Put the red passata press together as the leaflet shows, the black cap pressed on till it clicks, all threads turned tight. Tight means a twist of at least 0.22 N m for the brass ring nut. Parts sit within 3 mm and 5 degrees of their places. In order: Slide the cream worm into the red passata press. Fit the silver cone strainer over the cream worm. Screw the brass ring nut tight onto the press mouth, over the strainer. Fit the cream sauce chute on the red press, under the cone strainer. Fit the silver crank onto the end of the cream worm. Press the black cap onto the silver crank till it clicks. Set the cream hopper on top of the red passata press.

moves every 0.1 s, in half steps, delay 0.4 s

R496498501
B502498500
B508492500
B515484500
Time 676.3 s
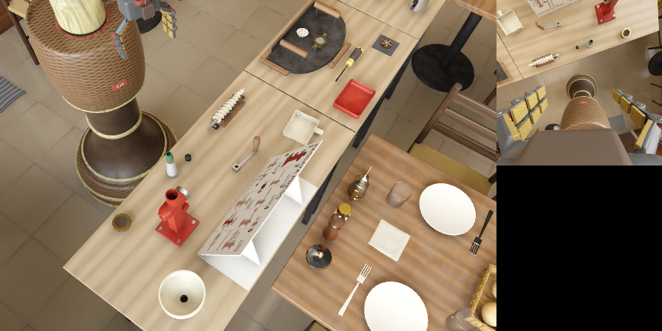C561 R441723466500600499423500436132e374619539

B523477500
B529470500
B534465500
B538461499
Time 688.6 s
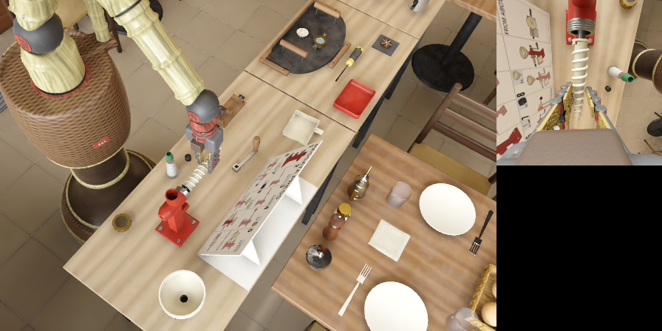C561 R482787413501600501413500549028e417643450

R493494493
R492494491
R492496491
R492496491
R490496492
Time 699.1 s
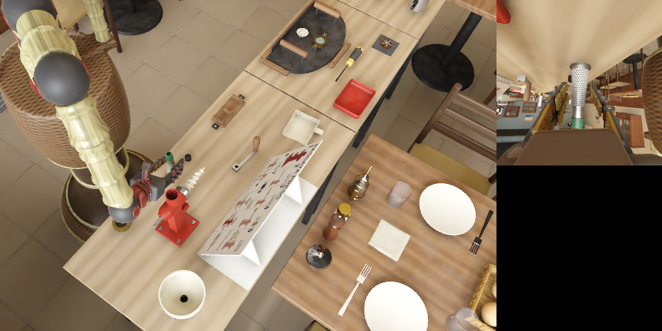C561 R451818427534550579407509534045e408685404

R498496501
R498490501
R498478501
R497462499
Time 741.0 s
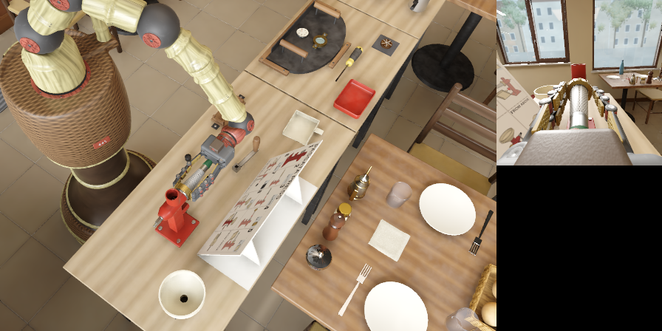C561 R469790393444501417417500556054e449703464

hold
hold
R496498501501500502500
R496498501512500518500
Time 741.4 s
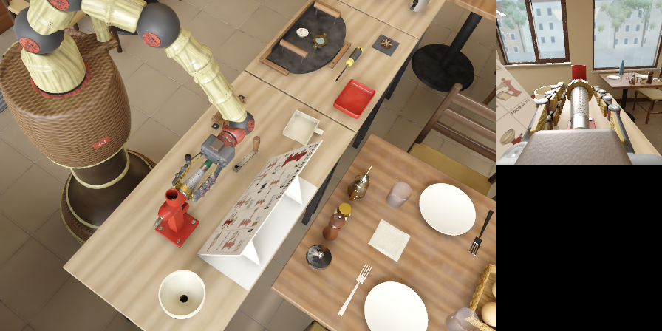C561 R469789393444500417417500556065e449702464

R497496499526500540500
R497496499543500565500
R497496499555500584500
R497496499563500593500
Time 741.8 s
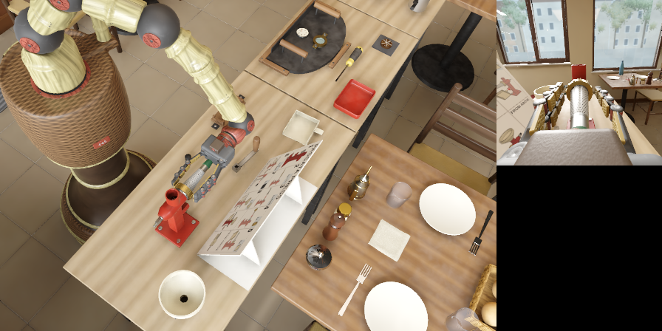C561 R469789393444500417417498556067e449703463

R497496502564500594500
R497496502562500595500
R496496501563500597500
R497498499563502597500
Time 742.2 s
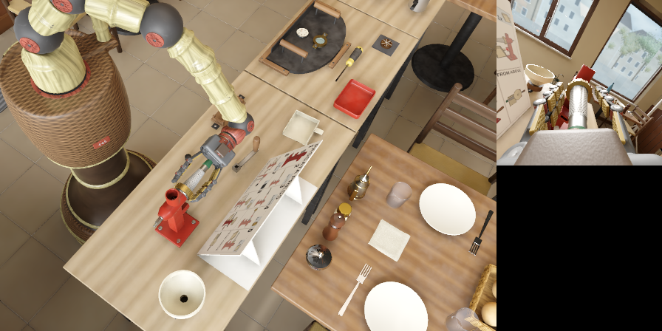C561 R469789393445500417434439544067e451701463

R497496499562502595500
R496496501562500595500
R496496501564500594500
R496496501564500594500
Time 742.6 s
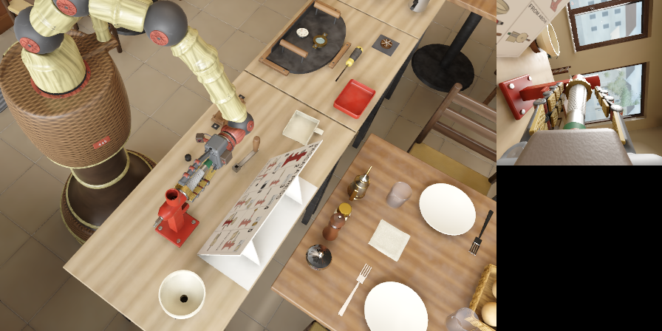C561 R469789393445500417497400502067e454699462

R497496499563500597500
R498496501563500597500
R498498501562502595500
R497498499552500580500
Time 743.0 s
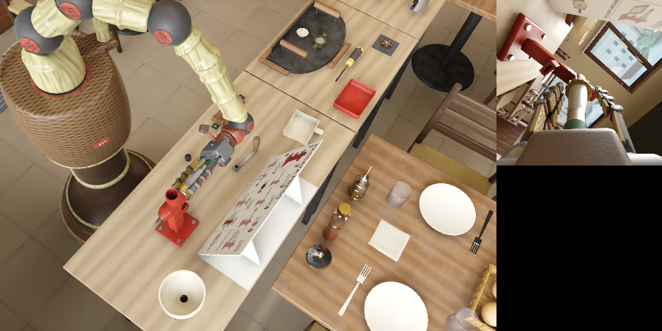C561 R469789393444500417561432459067e456698462

R497498499540500562476
R496496501524500537500
hold
hold
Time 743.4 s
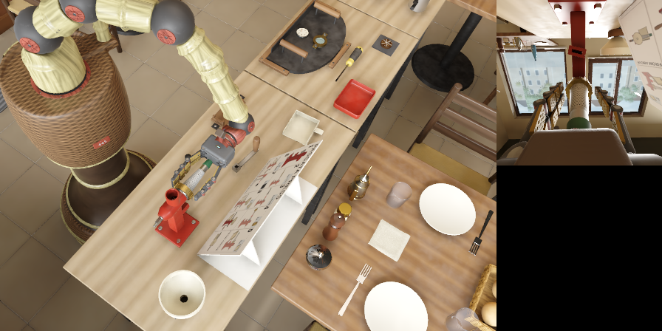C561 R469789393444500417582511444067e459697461

hold
hold
hold
hold
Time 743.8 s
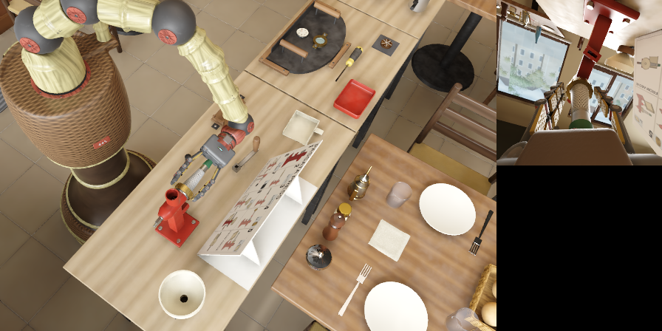C561 R469789393445499417577538448062e459697461

hold
R496496501488500482500
R496496501473500458500
R496496501457500435500
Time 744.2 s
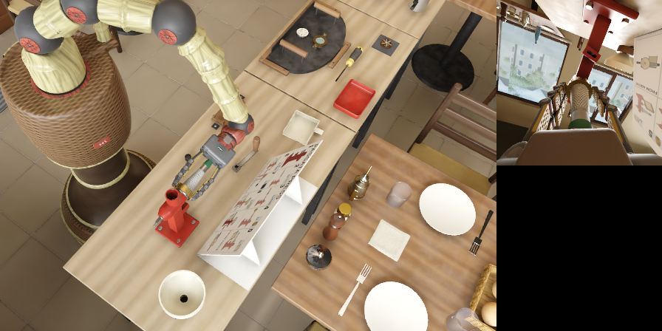C561 R469789393445499417577537448054e459697461

R496496501445500416500
R497496499439500406500
R497496499437500403500
R497496499437498403500
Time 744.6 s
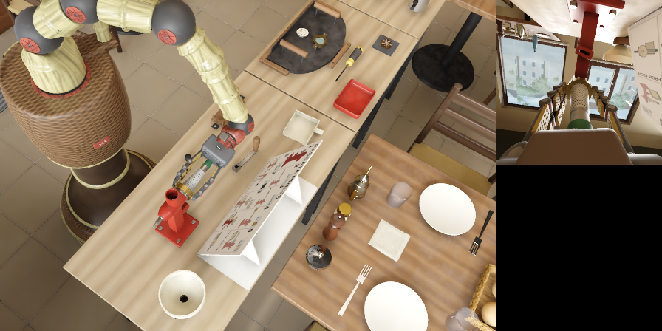C561 R469789393445499417582513445054e459697461

R497496499437498403500
R499496498437498403500
R499496498435500404500
R499494498435500404500
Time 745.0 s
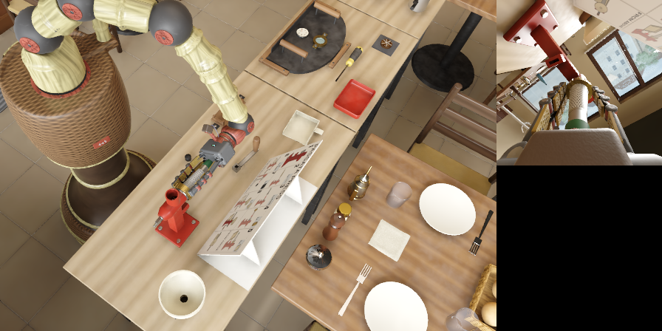C561 R469789393444500417563435458054e457698461

R499494498434498402500
R499494498434498402500
R499494498436498406500
R499492498448498424500
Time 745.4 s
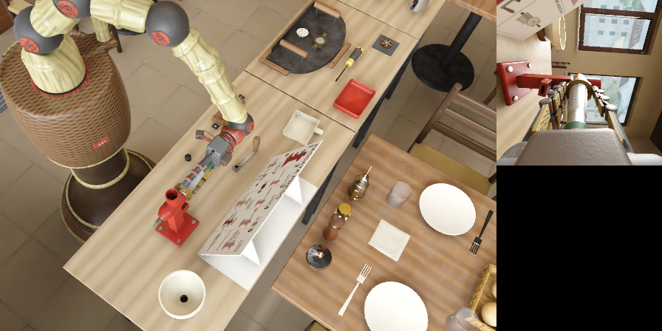C561 R468790393444500417499400501054e455699462

R499492498462498446500
R499492498473498458500
R499492498475498461500
R497492499473498463500
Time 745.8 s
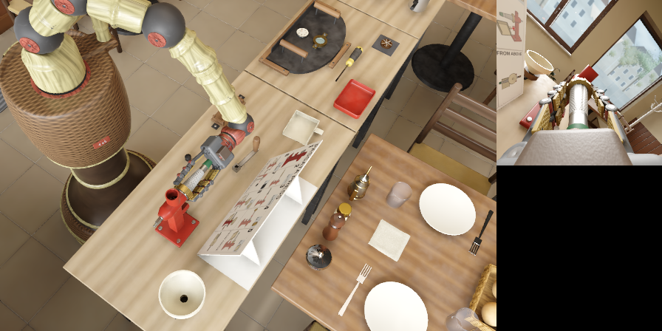C561 R468790393444500417437435543054e453701462

R497492499473498463500
R498492501481498474500
hold
hold
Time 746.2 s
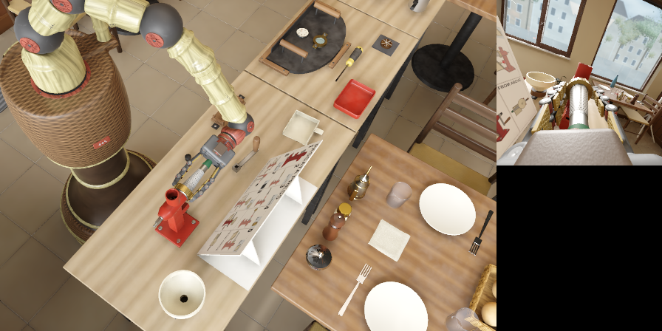C561 R469790393444501417421468553054e451701463

R497492499495498496500
R497492499492498491500
hold
hold
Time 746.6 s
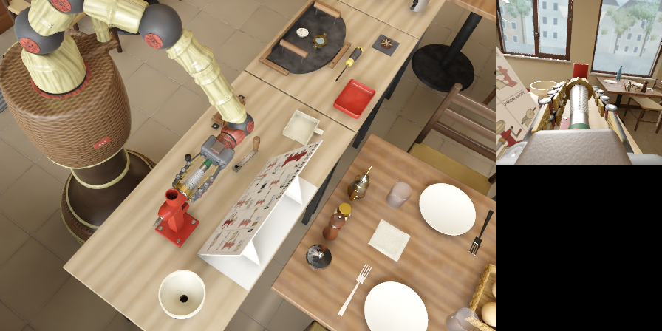C561 R469790393444500417418486555054e450702463

R496496501500500500500
hold
hold
hold
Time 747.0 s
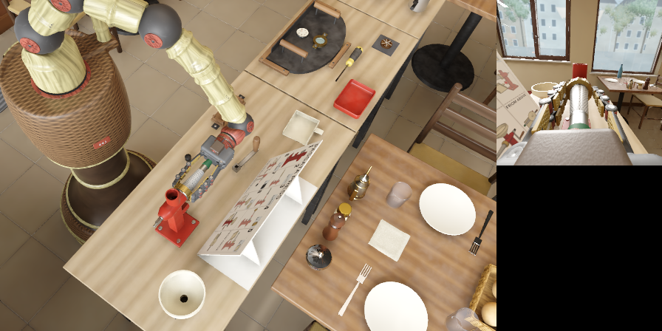C561 R469790393444500417417491556054e450702463

R496496501500500500513
hold
hold
hold
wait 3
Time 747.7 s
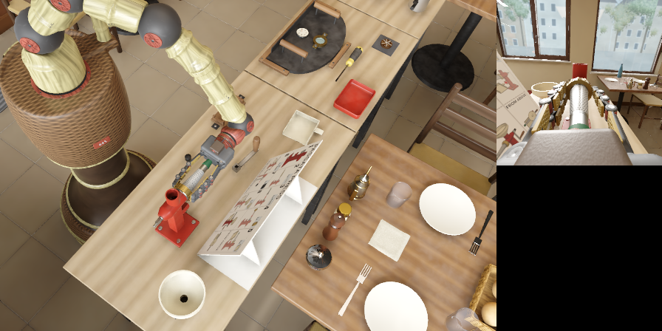C561 R469790393444501417417491556054e450702463

R499496498508500516500
R499494498520500535500
R498494501527500542500
R497494502529500541476
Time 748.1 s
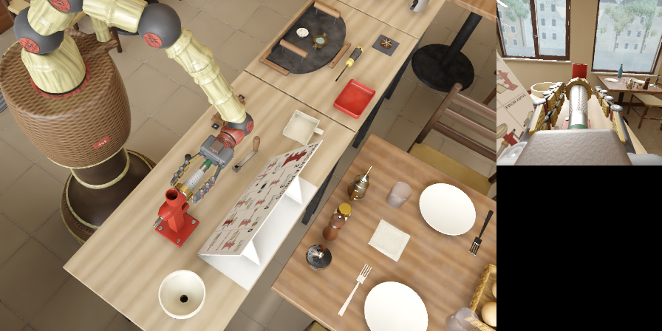C561 R468790393444500417417491556067e450702463

R496496501520500527500
R497496499508500512500
hold
hold
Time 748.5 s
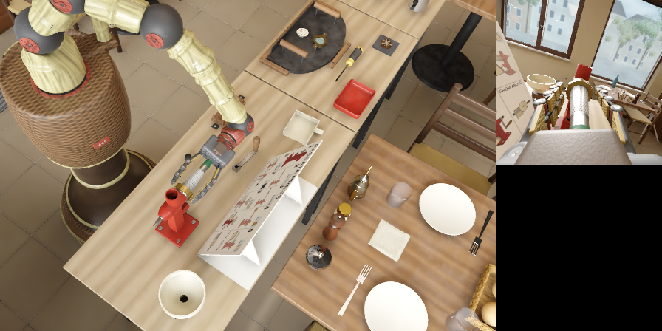C561 R469789393444500417423463552067e451702463

hold
hold
hold
hold
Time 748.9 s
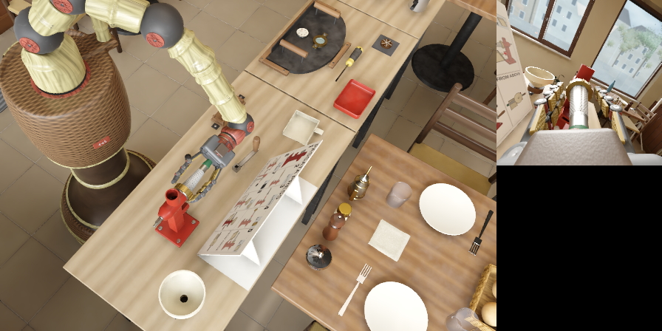C561 R469789393444500417427453549063e452701462

R496496501493500490500
R496496501486500478500
R496496501481500472500
R496496501481500472500
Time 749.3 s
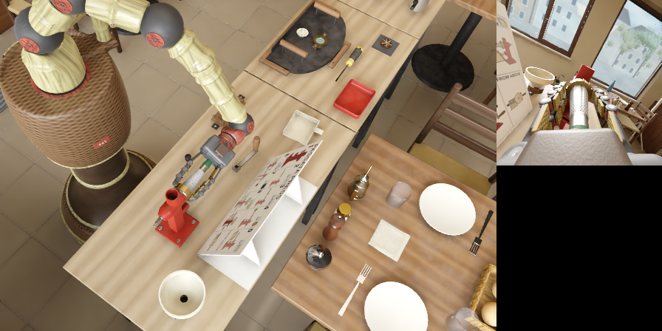C561 R469789393444500417427453549054e451701463

R496496501487500480500
R497496499
hold
hold
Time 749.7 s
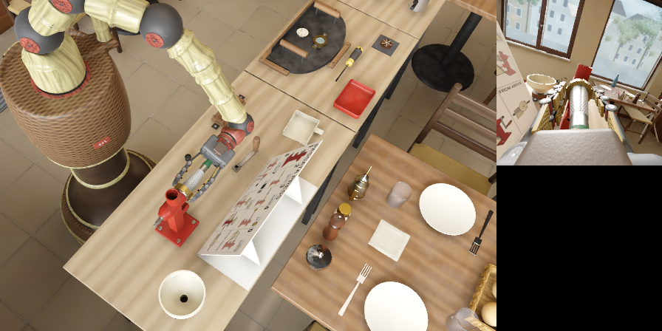C561 R469789393444500417421470553054e451701463

R497494499
R497494499499500498520
hold
hold
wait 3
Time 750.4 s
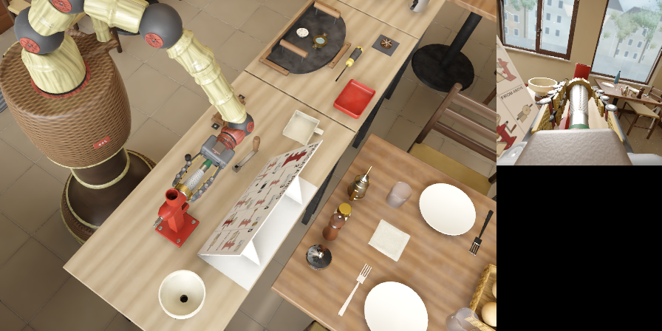C561 R469790393444500417419476554054e451702463

hold
hold
hold
hold
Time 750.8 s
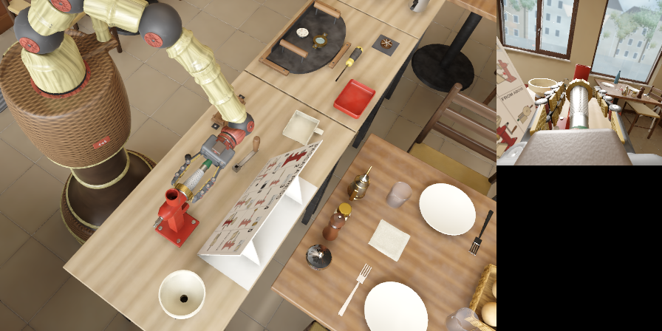C561 R469789393444500417419477554068e450701463

R504496514
R516496528
R530496550
R542498568
R549496578
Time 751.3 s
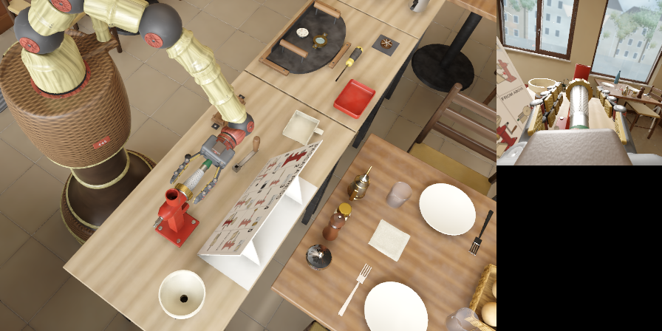C561 R469789393444500417419477555074e450702463

R551496581503500501540
R557498584520498513540
R564498587544496526540
R571496583563492538540
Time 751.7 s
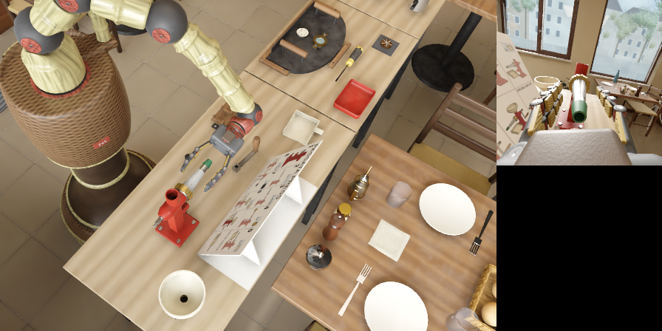C561 R477789405444500417419477554074e453704469

R574496576574488545540
R574498569578480547540
R574498562577474545536
R572498558576468543500
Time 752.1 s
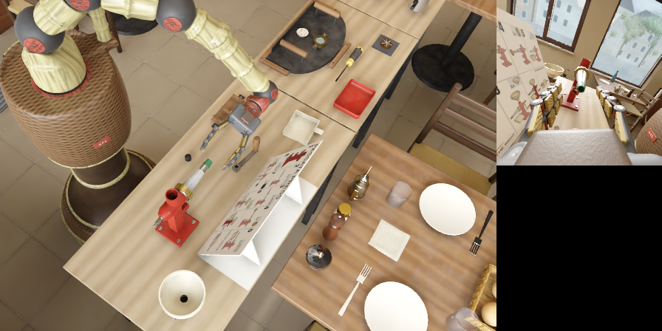C561 R491790424446511417423455545075e457705480

R569498558575462542500
R568498556573456538500
R568496553572452537500
R569496551570446533500
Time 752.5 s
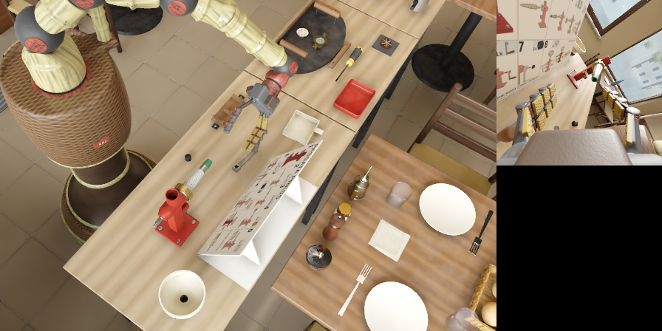C561 R508790439450539423443418496105e460698487

R571498549567442530500
R572502551564438525500
R573506550562432522500
R576510551559428517500
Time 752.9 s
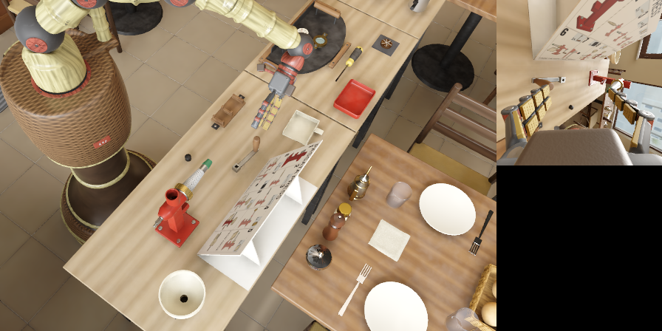C561 R523790451459564435480424438120e461692489

R576516551555426512500
R581526550552424507500
R581534547548422504500
R565544537539432498500
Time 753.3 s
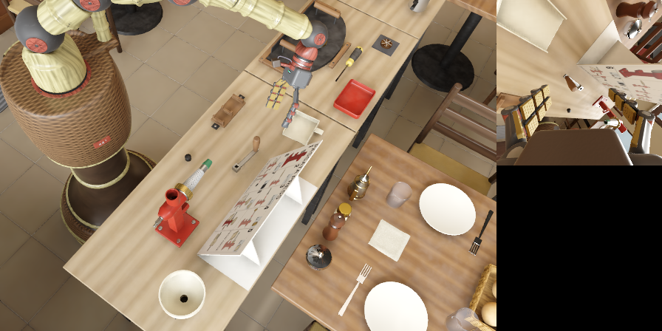C561 R540792462472584454530462413120e462690489

R544550524530446495500
R519542507518468495500
R502528496508486497500
R497512495502496496500
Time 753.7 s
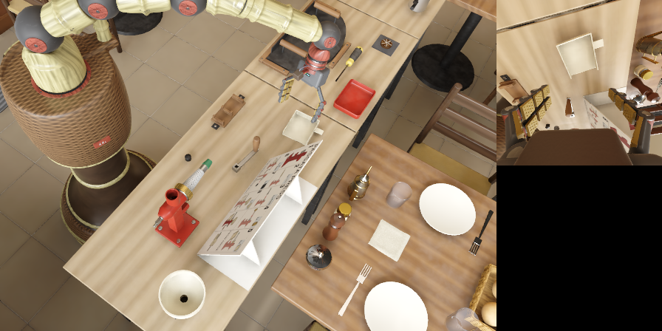C561 R558799473486596475576495436120e466697487

R493506497
hold
R496498498502500499500
hold
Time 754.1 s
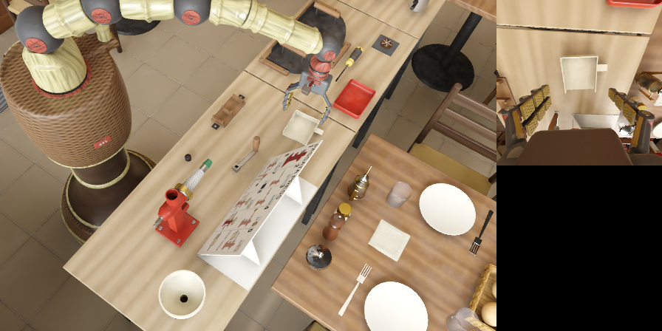C561 R562807475491598484588500452120e468702485

hold
hold
hold
R494494502
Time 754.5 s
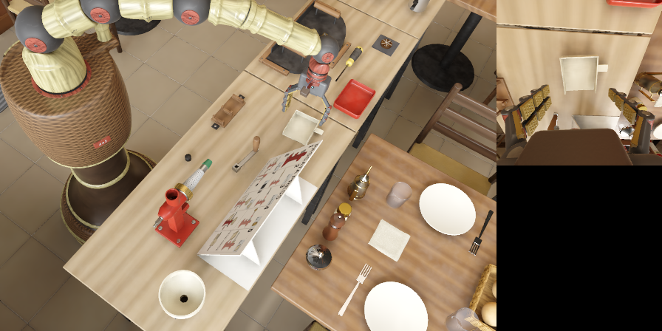C561 R562808475492598484588499452120e468702484

hold
R494494499
hold
hold
hold
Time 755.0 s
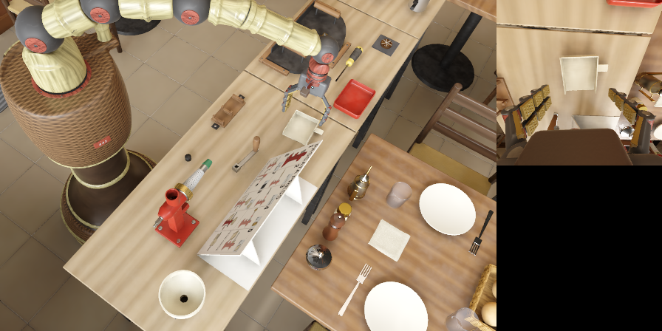C561 R562808475492598484588499452120e468702484

R494506499
R495520496
R495542492
R494556487
R491558489
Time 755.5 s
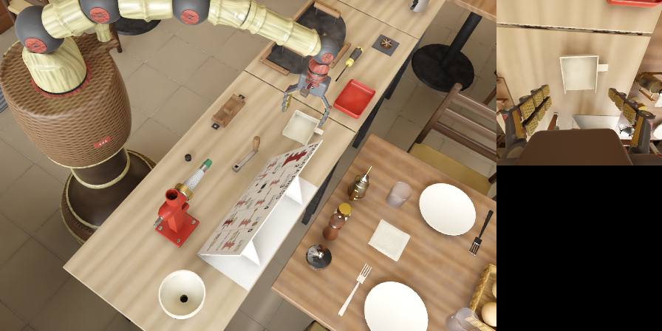C561 R562808475492598484588499452120e468701484

R492546491
R494532494
R493520497
R494508499
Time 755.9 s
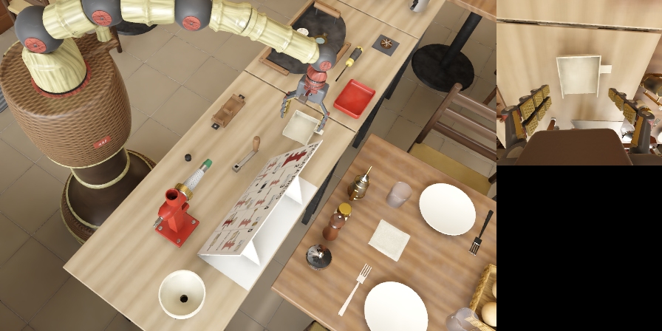C561 R561817473492598484588500452120e469707483

hold
hold
R496494501500500500468
hold
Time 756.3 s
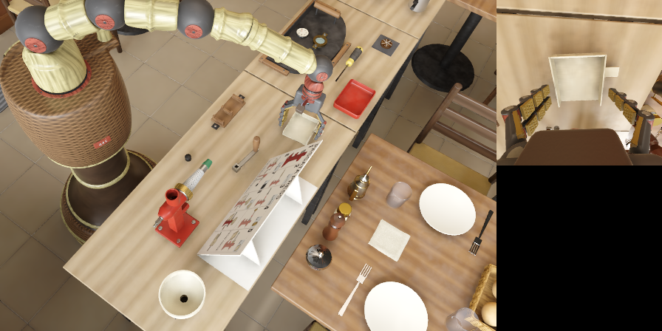C561 R561826472492598484588499452120e470712482

R496496501
hold
hold
hold
hold
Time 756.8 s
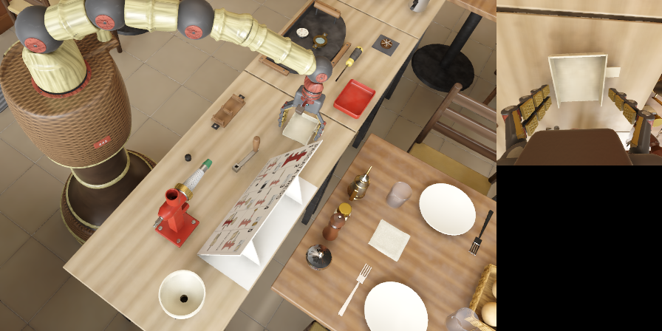C561 R561826471492598484588499452120e470713482

hold
R496494501
R496488501500500500492
R496478501
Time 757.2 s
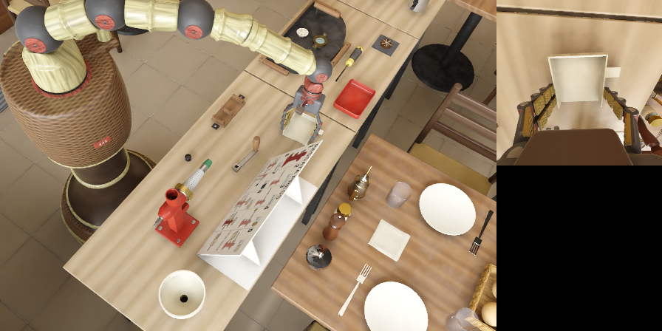C561 R561826471492598484588499452096e470713482

R497464499
R496458501
R496462501
R496472501
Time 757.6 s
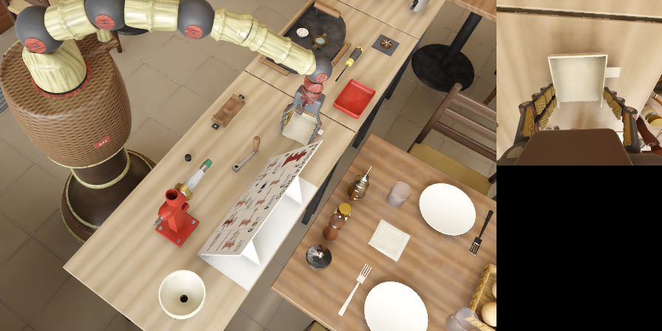C561 R560826471492598484588499452095e470712482

R496486501
hold
hold
hold
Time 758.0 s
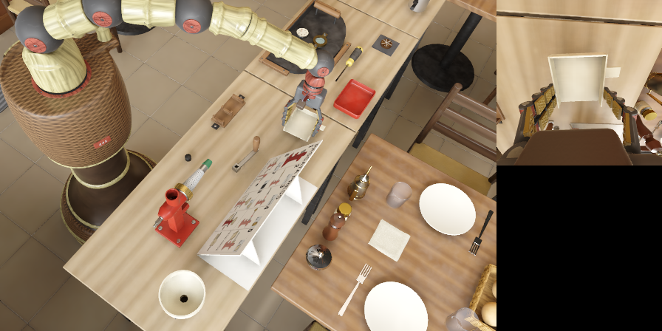C561 R561819471492598484588499452095e469707482

R492484498499502498500
R481472496499506498500
R455458486499518496500
R429452475500530493500
